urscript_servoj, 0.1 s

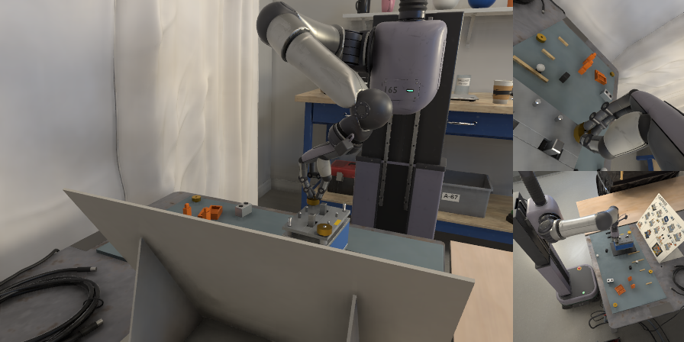R joints 105 21 54 99 97 96 -5, 434 -110 878, 1 -1 -100, -24 -97 1, 4, tips 13 26 104, 19 41 104, 5 44 104, -8 34 56. Torso joints 775. Base. Camera 1099 101 1146, -85 -43 -31, -45 89 0
servoj([1.8307, 0.3628, 0.9408, 1.7232, 1.6942, 1.6721, -0.0808])
rq_move(241)
set_thumb([0.013, 0.026, 0.104])
set_index([0.019, 0.041, 0.104])
set_middle([0.005, 0.044, 0.104])
set_ring([-0.008, 0.034, 0.056])
set_torso([0.775])
set_base([0.000, 0.000, 0.0000])

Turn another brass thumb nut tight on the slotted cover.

servoj([1.8070, 0.3540, 0.9368, 1.7026, 1.6921, 1.6517, -0.0787])
rq_move(255)
set_thumb([0.016, 0.052, 0.094])
set_index([0.017, 0.033, 0.100])
set_middle([0.004, 0.035, 0.099])
set_ring([-0.008, 0.034, 0.054])
set_torso([0.774])
